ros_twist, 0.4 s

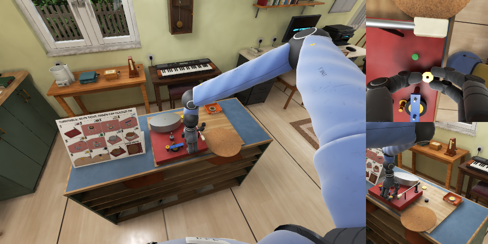R 649 -114 923, 0 0 -100, -98 -21 0, 14, tips 0 -21 159, 15 17 160, -15 16 160. Base. Head -7 46. Camera 138 -15 1687, 69 -8 -72, -12 -99 0

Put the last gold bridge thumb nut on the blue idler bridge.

twist: {linear: {x: 0.002, y: 0.009, z: 0.101}, angular: {x: 0.01, y: -0.01, z: 1.02}}
gripper: {position: 0.000}
thumb: {thumb_x: 0.000, thumb_y: 0.000, thumb_z: 0.000}
index: {index_x: 0.000, index_y: 0.000, index_z: 0.000}
middle: {middle_x: 0.000, middle_y: 0.000, middle_z: 0.000}
cmd_vel: {linear: {x: 0.000, y: 0.000}, angular: {z: 0.000}}
head: {pan: 0.00, tilt: 0.00}
